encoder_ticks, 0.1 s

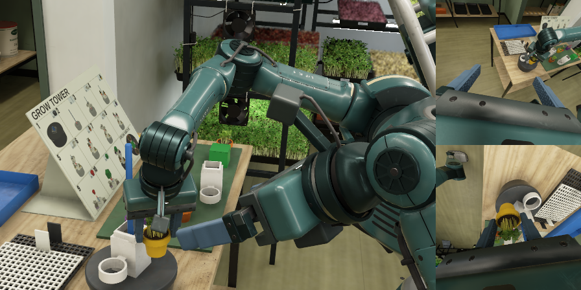R joints 107 8 -105 83 -83 98 -35, 481 -52 203, 9 -34 -94, 96 27 -1, 49. L joints 57 74 -2 123 -73 85 9, 384 271 439, 63 -54 -56, -66 -75 0, 110. Torso joints 396. Base. Camera 424 759 737, -5 -91 -41, -100 3 4
3270,2143,857,2990,1109,3164,1649,49,2693,2887,2020,3445,1214,3016,2151,110,396,0,0,2048

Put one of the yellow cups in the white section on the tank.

3252,2109,845,2858,1104,3172,1624,48,2692,2887,2020,3445,1214,3016,2151,110,396,0,0,2048
